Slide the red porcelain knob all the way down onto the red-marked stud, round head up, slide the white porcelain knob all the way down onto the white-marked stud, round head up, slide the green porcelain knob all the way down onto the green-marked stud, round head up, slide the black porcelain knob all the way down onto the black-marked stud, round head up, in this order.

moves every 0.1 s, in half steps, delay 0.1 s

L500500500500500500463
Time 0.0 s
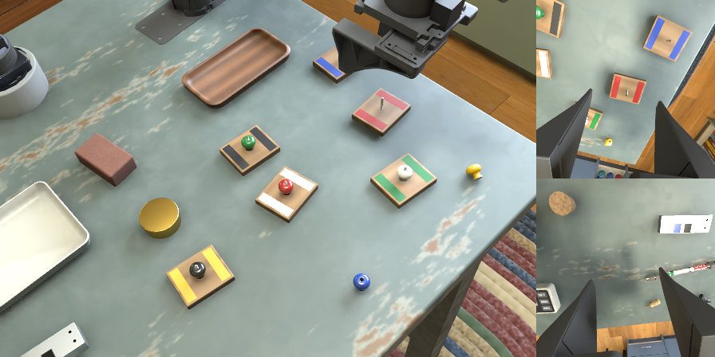C555 R417621273499600502569499573075 L518623380499600500568501573075

L495500493496504498500
L488500481493508495500
L476500465487516490500
L462498447482524486500
L453498436480528484500
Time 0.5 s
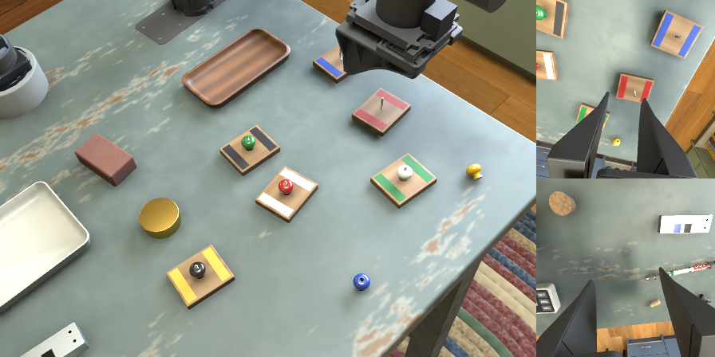C555 R418621273499600502569499573075 L516624375502600495573502568038

L455504434478528483500
L457510437478528483500
L459514439480528484500
L457516437480530484500
L457516437480530484500
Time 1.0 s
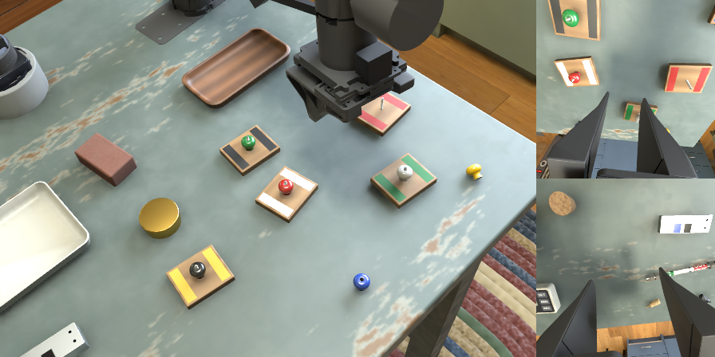C555 R418621273499600502569499573075 L505628360512597478587501550038

L457516439480528484500
L460516443482526482500
L469514454484522484500
L477510469487516488500
L490506483491510493500
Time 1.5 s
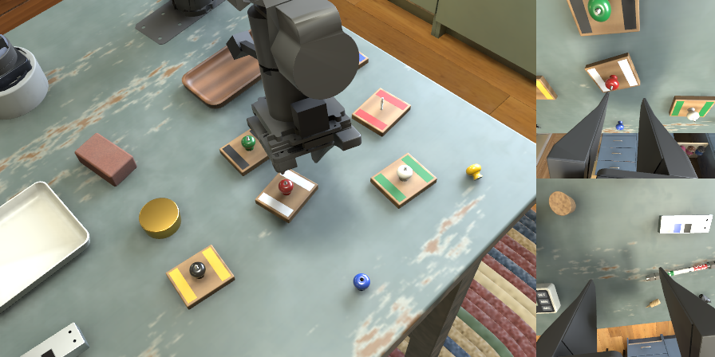C555 R418621273499600502569499573075 L496634346516591462595496532038

L497502492
L500496496496502496500
hold
hold
L493482493496502496500
L487470488494504495500
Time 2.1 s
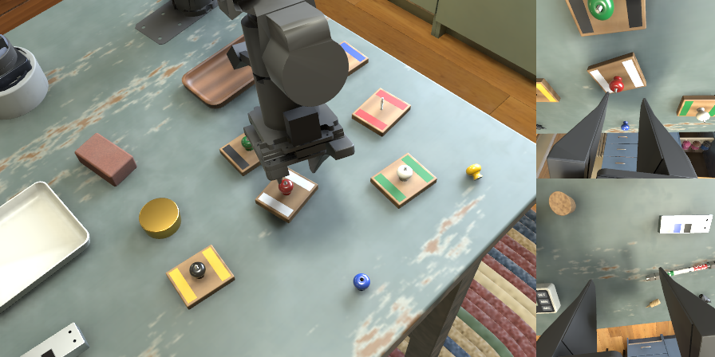C555 R418621273499600502569499573075 L495635344517590460595495530038

L485470486
L491476487494504497500
L495478487
hold
hold
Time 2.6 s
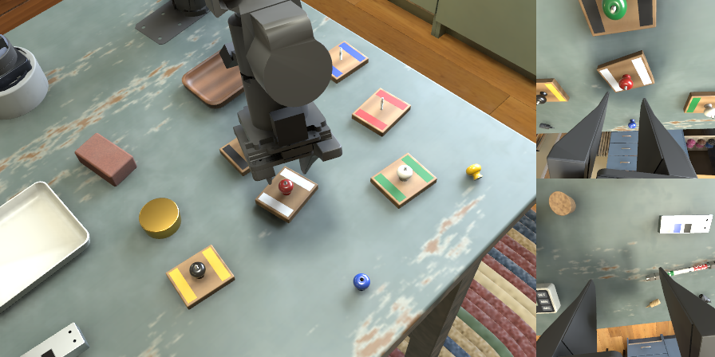C555 R418621273499600502569499573075 L492633343516590459596495527038

hold
L497502492500502500500
L495522491504502502500
L495532491506502503500
L495534491506502503492
L497528492504502502500
L497522492502502502500
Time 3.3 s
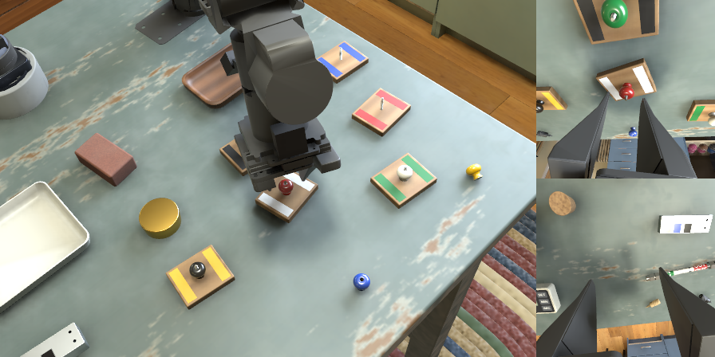C555 R418621273499600502569499573075 L492638343514591462596496526030

hold
hold
hold
L497506494500502502470
hold
hold
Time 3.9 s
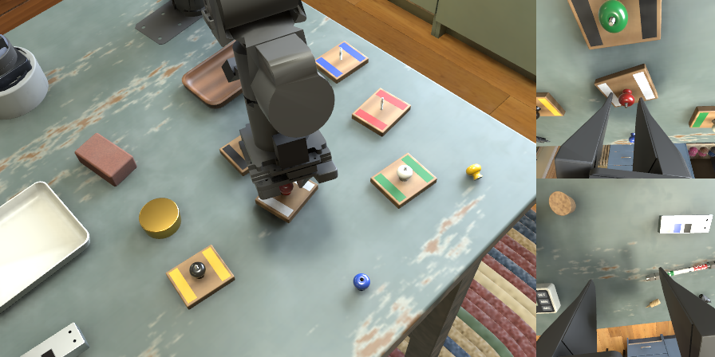C555 R418621273499600502569499573075 L492640343514592463596496526021

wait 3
L499490494498500500500
L501474494496500500500
L501462494
L499452494
L501444492
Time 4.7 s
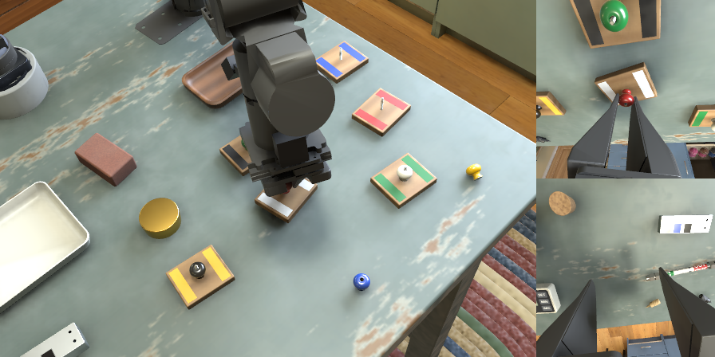C555 R418621273499600502569499573075 L492638343514592463596496526017

L503442494
L511452505494496497500
L526466521494490497500
L547476544496480500500
L565484566498474500500
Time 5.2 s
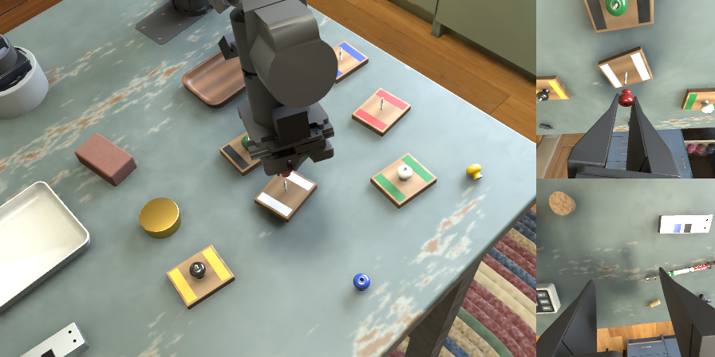C555 R418621273499600502569499573075 L494630344516591463596495529017

L570492576498470500500
L570498576498470500500
L572498577498470500500
L572498575498470500500
L570502573498470500500
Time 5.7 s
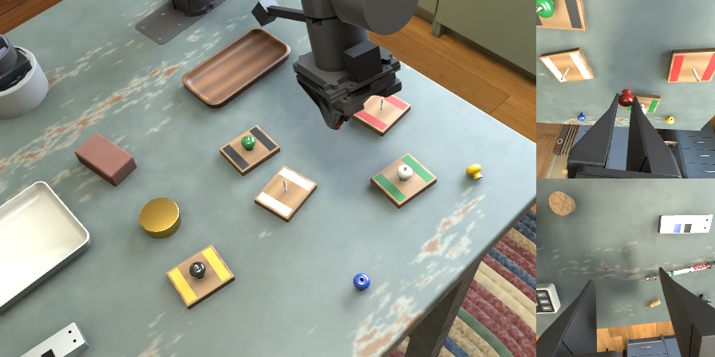C555 R418621273499600502569499573075 L511630361524591467587496550017

L565506566496474500500
L547508548496480500500
L529506528494488497500
L517504514
L506504505
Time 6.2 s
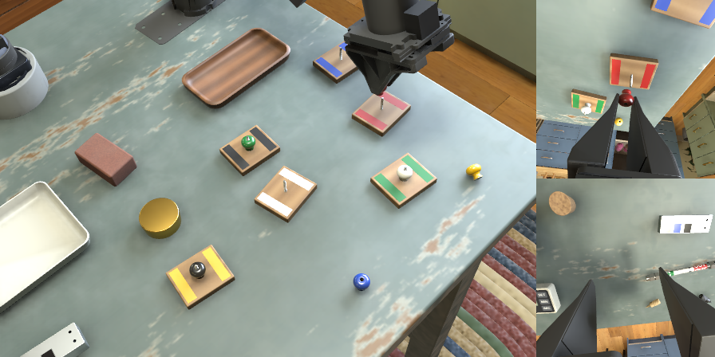C555 R418621273499600502569499573075 L525632375529591472575496566017

L502500500
hold
L502496500
hold
L502498498
L503502494498500500500
L505508493500500500500
L505514494502500502500
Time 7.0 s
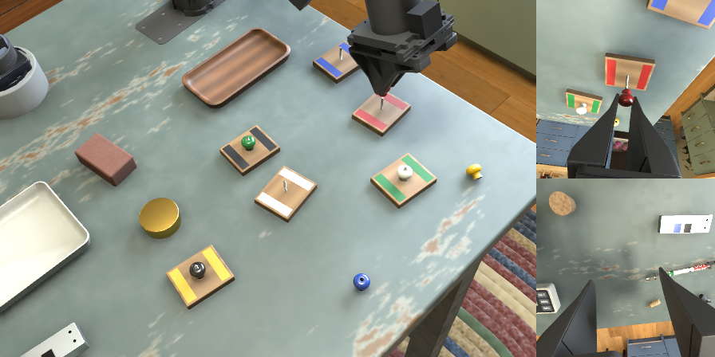C555 R418621273499600502569499573075 L525633376530591472575496566017

L503520494
L505518494502500502500
L505518494502500502500
hold
hold
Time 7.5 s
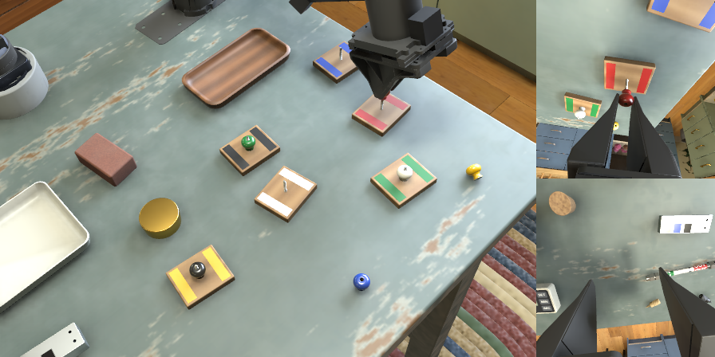C555 R418621273499600502569499573075 L525636375529592473575496566017

L504508496
hold
L503508494
L500514498500498500500
L500524500
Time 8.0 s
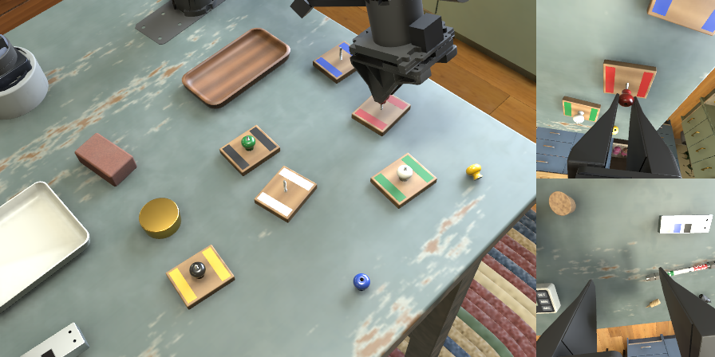C555 R418621273499600502569499573075 L525637375528592474575496566017

L496532504
L496534504
L496528504
L498522502
hold
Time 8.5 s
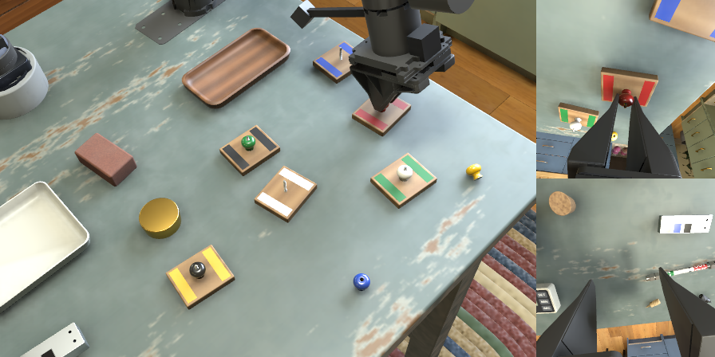C555 R418621273499600502569499573075 L525641375529592473575496566017

hold
L498518502502500502521
hold
L496518502
hold
hold
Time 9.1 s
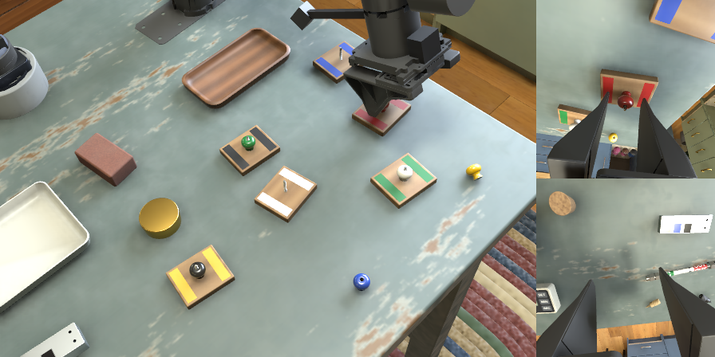C555 R418621273499600502569499573075 L525641376528592473575496566038

hold
L502490498498500500500
L504468496498500498500
L503448492
L507436489494500495500
L511442475493502493500
L511458459495504493500
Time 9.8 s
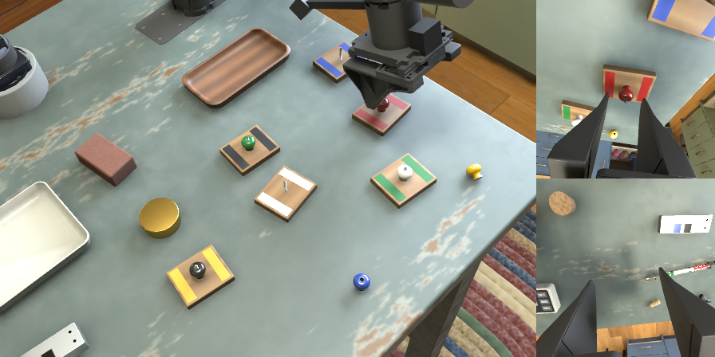C555 R418621273499600502569499573075 L525637376527593474575496566038

L510472429496510496500
L513490403498512496500
L512508399500512498500
L509518408502512500500
L506522432502510500500
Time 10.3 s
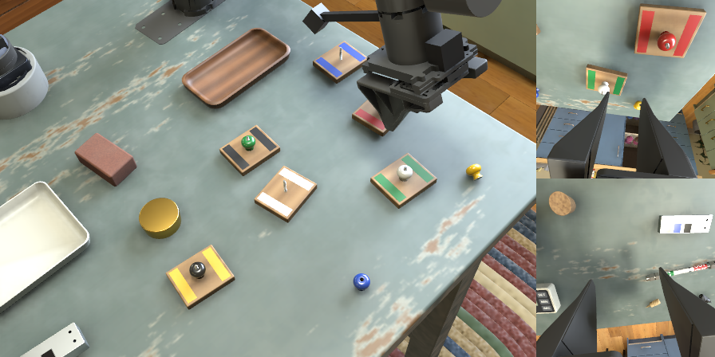C555 R418621273499600502569499573075 L528631358530590468580495560038

L505520452500506498500
L505514472
L506508481
L505504489500500498500
L503504494500500498500
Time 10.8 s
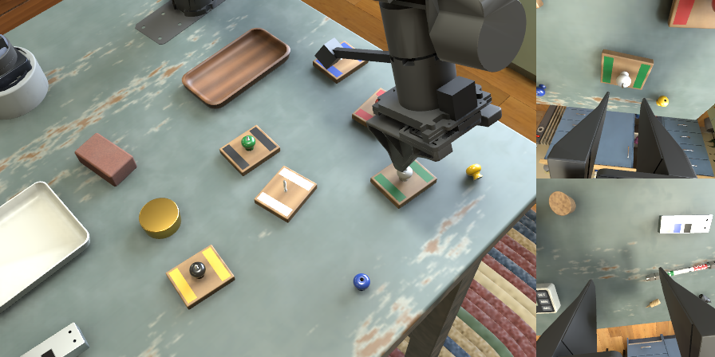C555 R418621273499600502569499573075 L530634347529589466582496557038

hold
L503506494
L500508496
L494516497504500500500
L488528501508500503500
L490538499510500503500
L494542499510500503492
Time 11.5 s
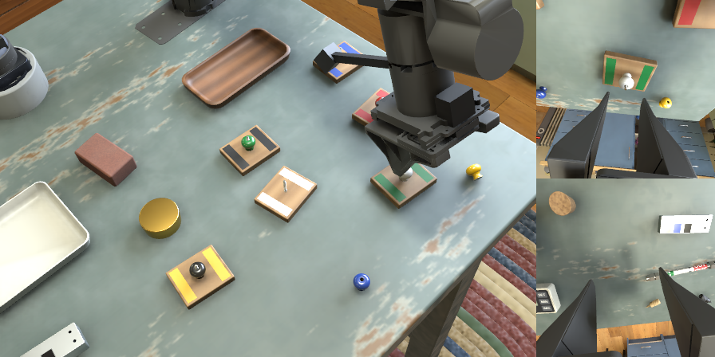C555 R418621273499600502569499573075 L529635347528590467583495556038

L496538498
L498528496504500502500
L500518496
hold
hold
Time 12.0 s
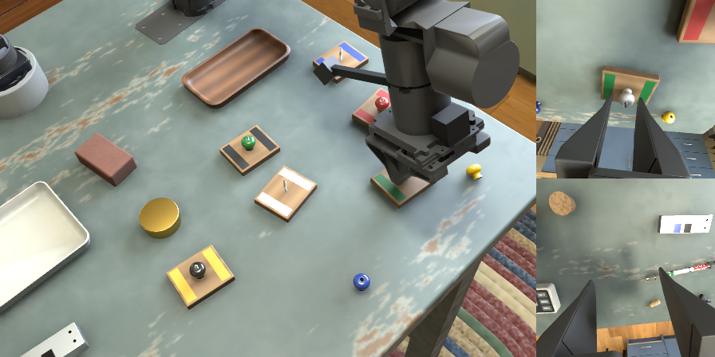C555 R418621273499600502569499573075 L528640347526592469583495556030

L500510496502498500470
hold
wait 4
L500488496498500498500
L501470494496500498500
L503458494
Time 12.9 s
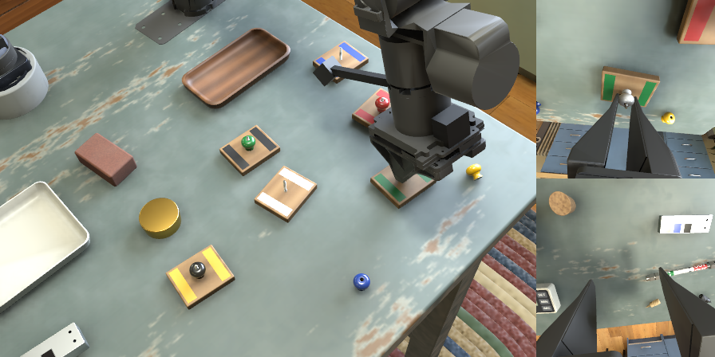C555 R418621273499600502569499573075 L528640347526592470583495556017

L503448494
L501442492
L497442492
L483446492494504497500
L463452492494510497500
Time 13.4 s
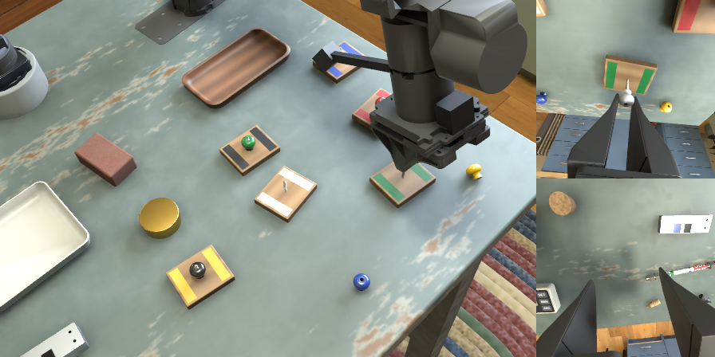C555 R418621273499600502569499573075 L528634347526592470583495556017

L433460488494518497500
L408474491496524500500
L394488492498528500500
L394494490496530500500
L401498489496528500500
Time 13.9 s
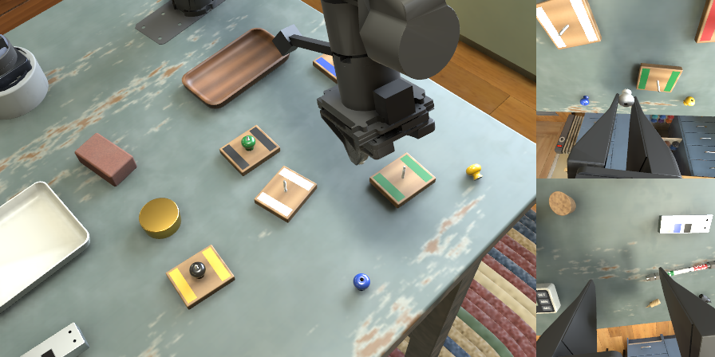C555 R418621273499600502569499573075 L511628344522591465590495544017

L409500489494526499500
L430504492494520499500
L452508496496516500500
L474506497496510500500
L486502496
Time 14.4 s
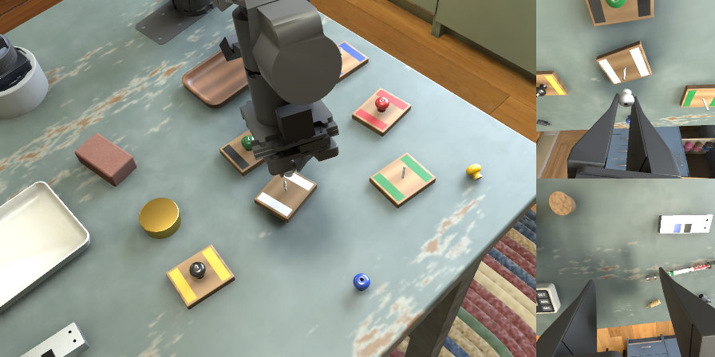C555 R418621273499600502569499573075 L493631343515591462596496528017

L492496497
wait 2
L496504498500500500500
L498514498504498502500
L498520498
L498524498506500503500
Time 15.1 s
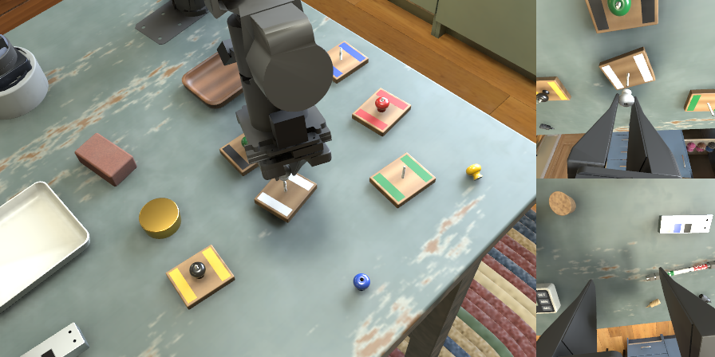C555 R418621273499600502569499573075 L492633343515591462596496527017

L498524496
L499522494
L499514494
hold
hold
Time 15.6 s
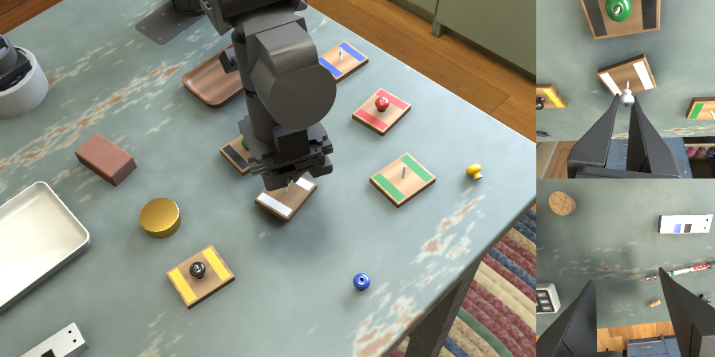C555 R418621273499600502569499573075 L492636343514592464596496527017

L500508496498500500500
L500512496494500497500
L498526500498500500500
L498536504502500500500
L496528500502502500500
L500524502
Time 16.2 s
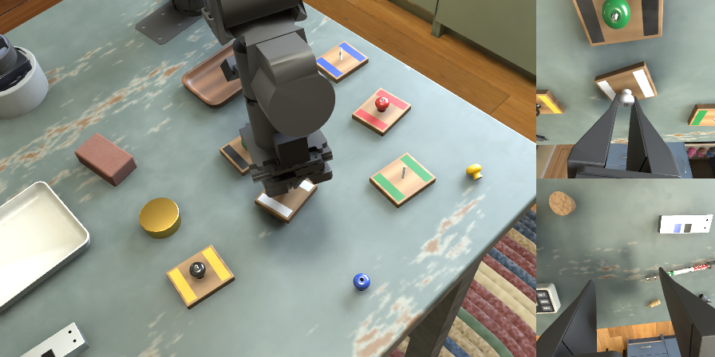C555 R418621273499600502569499573075 L492639343515592463596496527017

hold
hold
L496518504504500500521
L498518504
hold
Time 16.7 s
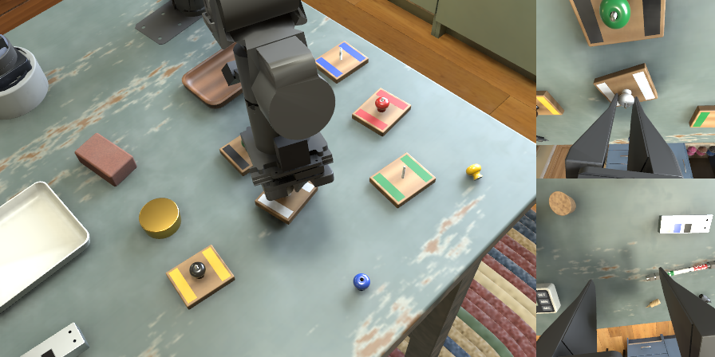C555 R418621273499600502569499573075 L492640342515591462596496527030

hold
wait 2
L500488498500500500500
L503464494496500500500
L501446492
L499438490
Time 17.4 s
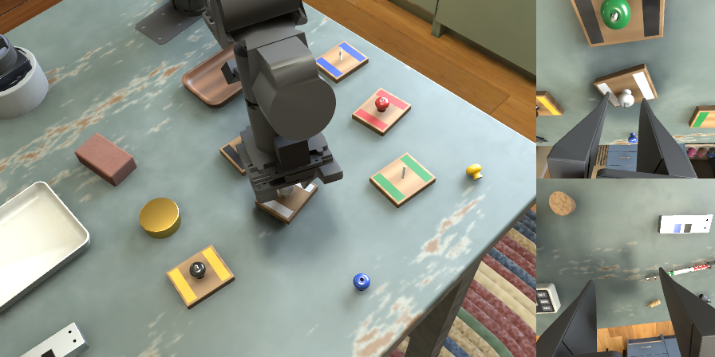C555 R418621273499600502569499573075 L492639343514592463596496528038

L496440502492502497500
L488452519
L473468543490504497500
L462486566492506499500
L457502576494508499500
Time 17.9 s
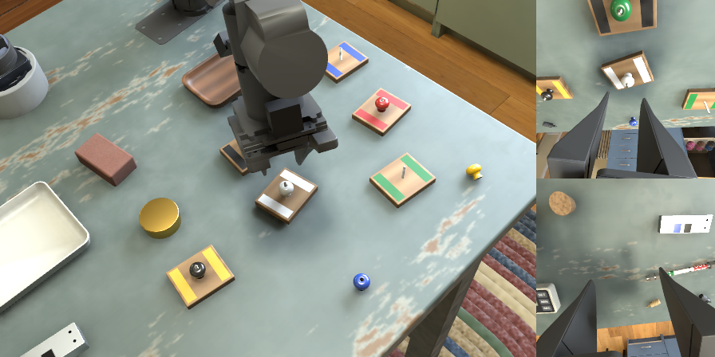C555 R417621273499600502569499573075 L490630346515590460596495527038

L462508568
L470510551496506500500
L480510532
L490506513494504499500
L494504503
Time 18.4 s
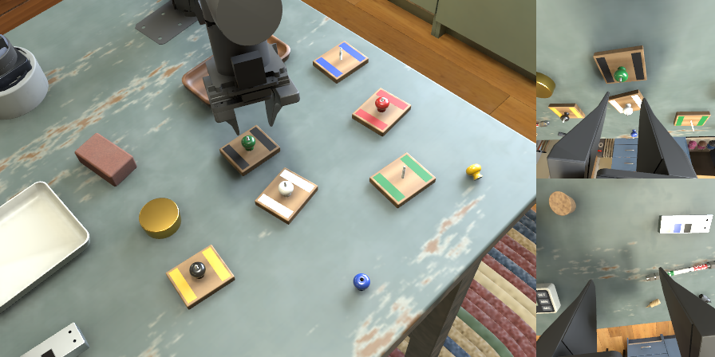C555 R418621273499600502569499573075 L483632361514590458597496524038

hold
hold
hold
L493510495500502500500
L489522491504500500500
L489534493508500501500
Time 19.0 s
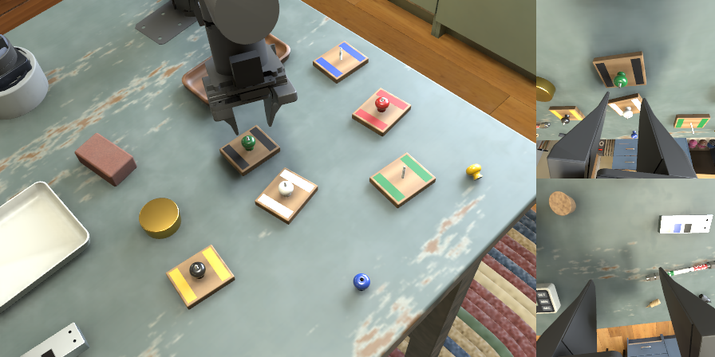C555 R417621273499600502569499573075 L482633361515589457597495524038

L493540495510500501492
L496532496508500501500
L496524496506498501500
L498514496
hold
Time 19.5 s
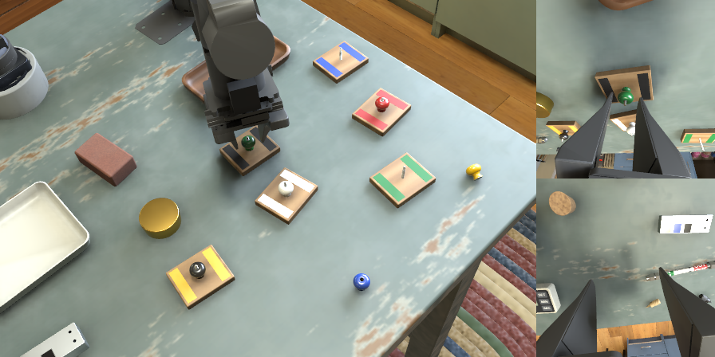C555 R418621273499600502569499573075 L481640360513592463597496523030

L503504494500500498500
L503502494500500498470
hold
hold
hold
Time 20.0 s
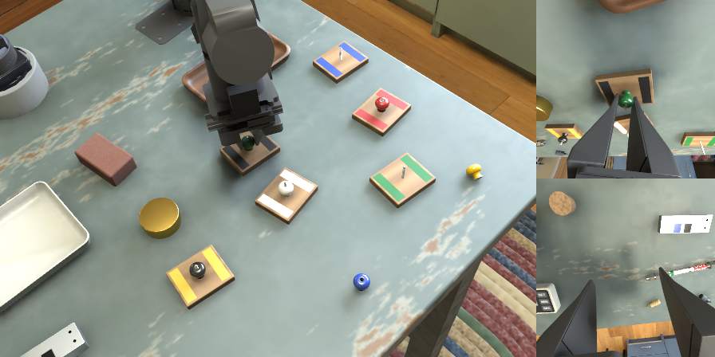C555 R418621273499600502569499573075 L480640360513592463597496523017

L503502494
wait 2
L503490494498500498500
L503478494496500500500
L501466494
L499458492
L503450492
L505448493
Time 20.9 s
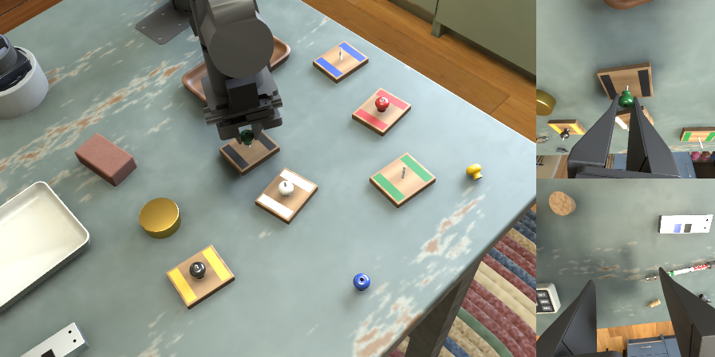C555 R418621273499600502569499573075 L480637360513592464597496523017

L517454490496498498500
L536464486498494500500
L567474480498486500500
L592488472500480500500
L602498471502478500500
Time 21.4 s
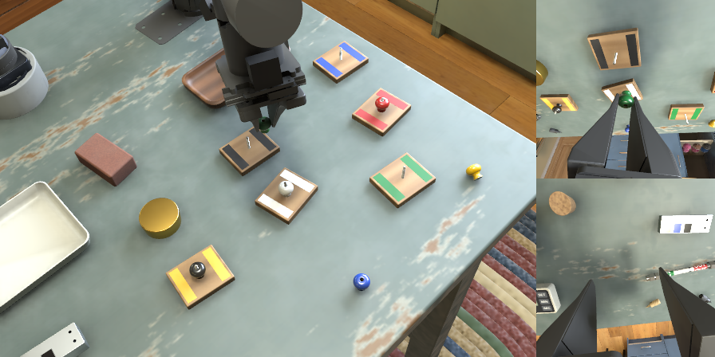C555 R418621273499600502569499573075 L490628357516591463595495530017

L602502473504478502500
L602504473504478502500
L604506472502478500500
L595510477502478500500
L591512480502478502500
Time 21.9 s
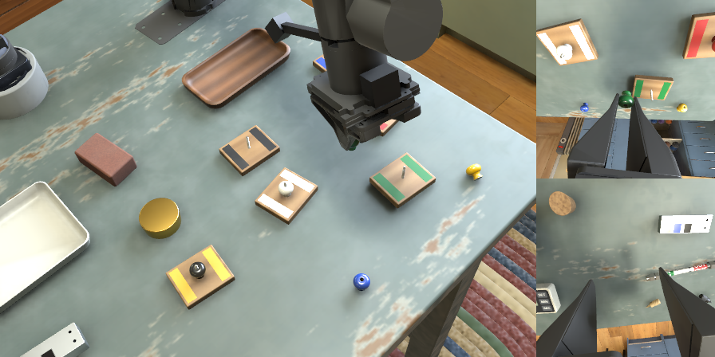C555 R418621273499600502569499573075 L515629350523591466588495547017

L572516486502482502500
L555518490502488500500
L528526501
L509530509506496503500
L503524510
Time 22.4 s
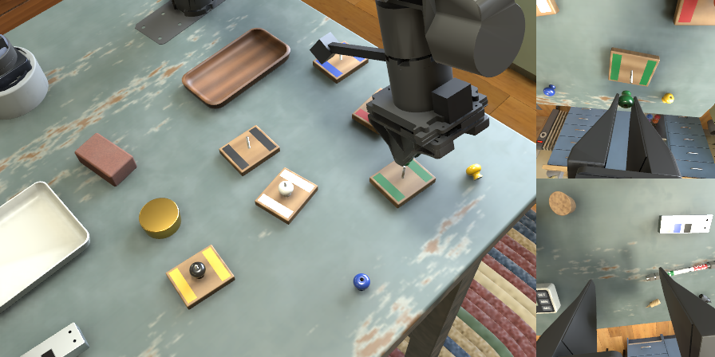C555 R418621273499600502569499573075 L528632347526591468583495555017

hold
hold
hold
L501520508508506501500
L501522510510514501500
L501526510512512501500
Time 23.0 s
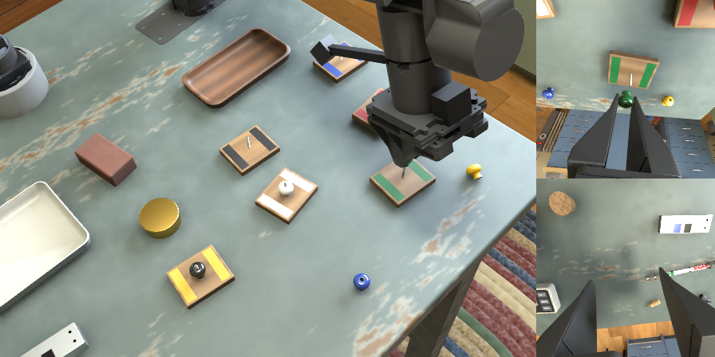C555 R418621273499600502569499573075 L527633347526591469584495554017

L499526506
L506524501
L507522495
hold
hold
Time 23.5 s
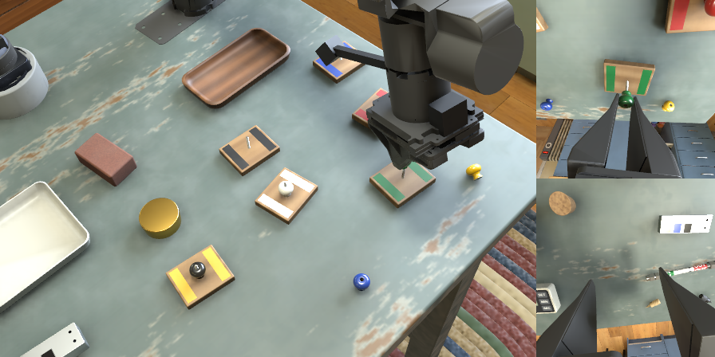C555 R417621273499600502569499573075 L528635348524593471587493549017

hold
hold
L502510498498502498500
L502512500496502498500
L499528506500502498500
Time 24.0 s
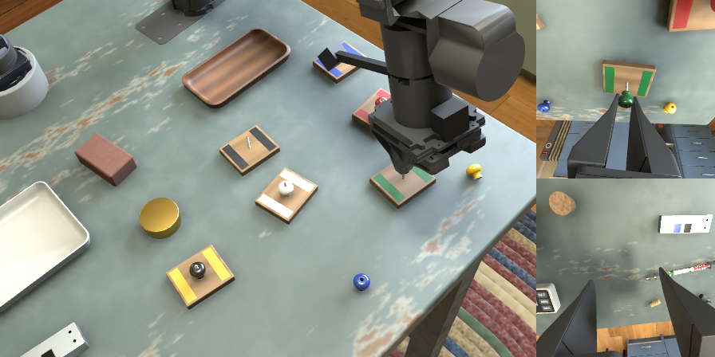C555 R418621273499600502569499573075 L528637347524592470587493549017

L495534506504502500500
L502524504502500500500
L504520500
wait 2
L502520500500500500521
hold
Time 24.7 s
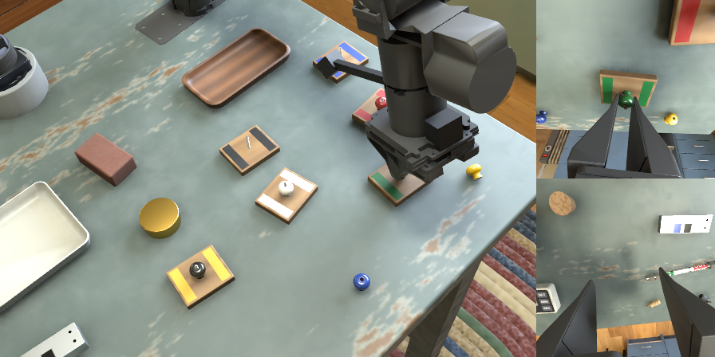C555 R418621273499600502569499573075 L527641348524593471587493549017

hold
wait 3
L500486498498500500500
L500458496496500498500
L502440498
L505428493
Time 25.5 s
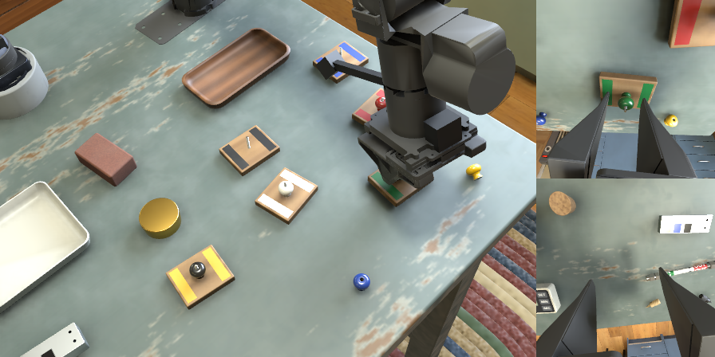C555 R418621273499600502569499573075 L527640348523593472587493549038

L490432481493504495500
L469446472490508497500
L434462458492516497500
L409476447492522499500
L394488445494524499500
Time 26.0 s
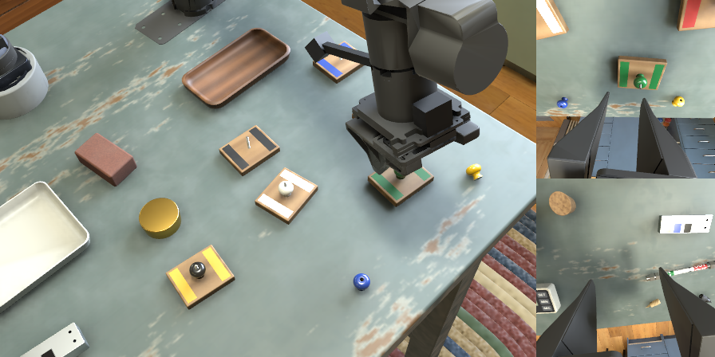C555 R418621273499600502569499573075 L521631344522592468590493544038

L393496447494524501500
L393498447494524501500
L391496447492524499500
L390496445492526499500
L392496445494524499500
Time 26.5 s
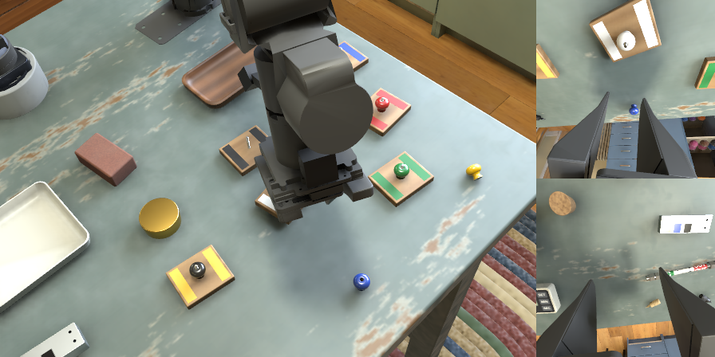C555 R418621273499600502569499573075 L495631330515591461597495525038

L397500448496522500500
L405508449496520500500
L430518464500516500500
L454524477502510500500
L476516483500506500500
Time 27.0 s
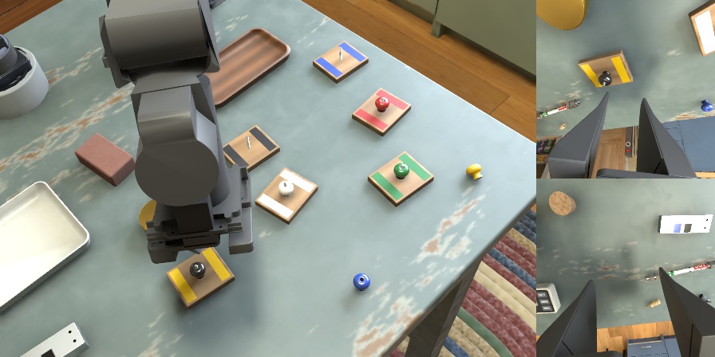C555 R418621273499600502569499573075 L472632319507589456600495506038

L492508485498502498500
L498502486496500498500
hold
hold
L497506492
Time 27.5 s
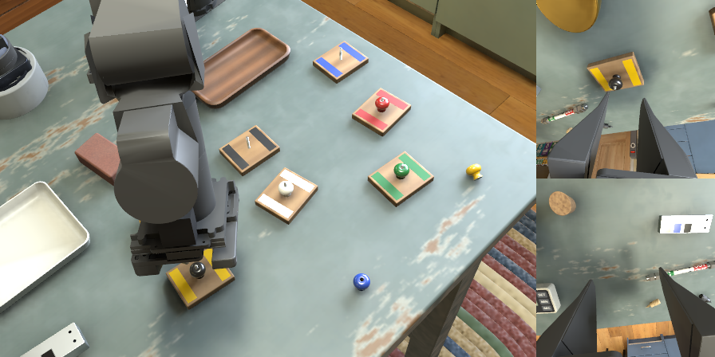C555 R418621273499600502569499573075 L470633318506589456600495504038

L495504491
L487502492500504500500
L479500494500506502500
L479500492500508502500
L481502492
hold
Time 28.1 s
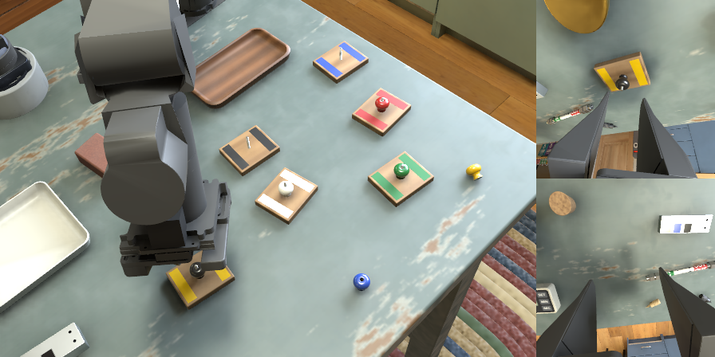C555 R418621273499600502569499573075 L467633317505589455600496501038

L490504497502504500500
hold
hold
hold
L494516497504500500500
L496528498504500498500
